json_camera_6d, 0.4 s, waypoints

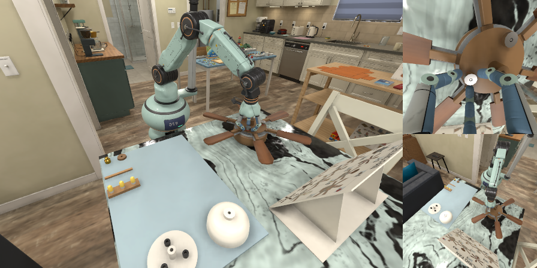R 228 -36 877, 11 71 70, 95 -27 12, 34, tips 0 -25 146, 22 12 146, -22 12 147. Base. Camera 574, 0 -82 -57
{"arm": {"position": [0.228, -0.036, 0.877], "rotation": [-0.276, -0.654, 0.704, 0.955, -0.270, 0.123], "gripper": 0.034, "thumb": [0.000, -0.025, 0.146], "index": [0.022, 0.012, 0.146], "middle": [-0.022, 0.012, 0.147]}, "base": [0.000, 0.000, 0.000]}

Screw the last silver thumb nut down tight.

{"arm": {"position": [0.228, -0.035, 0.878], "rotation": [-0.914, -0.216, 0.344, 0.400, -0.629, 0.667], "gripper": 0.033, "thumb": [0.000, -0.025, 0.146], "index": [0.021, 0.012, 0.146], "middle": [-0.021, 0.012, 0.147]}, "base": [0.000, 0.000, 0.000]}
